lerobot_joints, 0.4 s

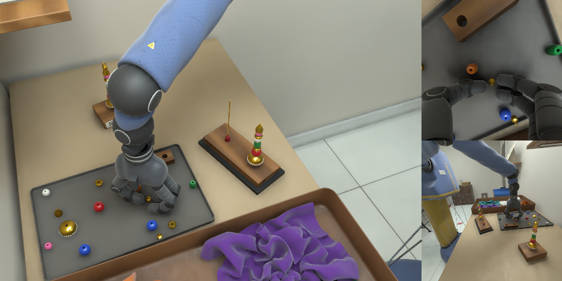R joints 98 27 -123 81 -62 10 -15, 881 -213 8, 1 0 -100, -94 34 -1, 15, tips 0 -19 159, 15 18 160, -15 18 160. Torso joints 706. Base. Camera 807 324 820, -9 -66 -75, -99 13 1
{"j1.pos": 97.6, "j2.pos": 27.4, "j3.pos": -122.7, "j4.pos": 81.5, "j5.pos": -61.5, "j6.pos": 10.2, "j7.pos": -15.1, "grip.pos": 10, "thumb_x.pos": 0.0, "thumb_y.pos": -19.2, "thumb_z.pos": 159.0, "index_x.pos": 15.2, "index_y.pos": 18.1, "index_z.pos": 160.3, "middle_x.pos": -15.2, "middle_y.pos": 17.8, "middle_z.pos": 160.3, "t1.pos": 705.7, "forward.pos": 0.0, "left.pos": 0.0, "turn_left.pos": 0.0}

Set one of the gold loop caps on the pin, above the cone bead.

{"j1.pos": 97.6, "j2.pos": 27.4, "j3.pos": -122.7, "j4.pos": 81.5, "j5.pos": -61.5, "j6.pos": 10.2, "j7.pos": -15.1, "grip.pos": 1, "thumb_x.pos": 0.0, "thumb_y.pos": -11.9, "thumb_z.pos": 159.0, "index_x.pos": 15.2, "index_y.pos": 10.0, "index_z.pos": 160.4, "middle_x.pos": -15.2, "middle_y.pos": 9.8, "middle_z.pos": 160.4, "t1.pos": 705.8, "forward.pos": -0.1, "left.pos": 0.0, "turn_left.pos": 0.0}
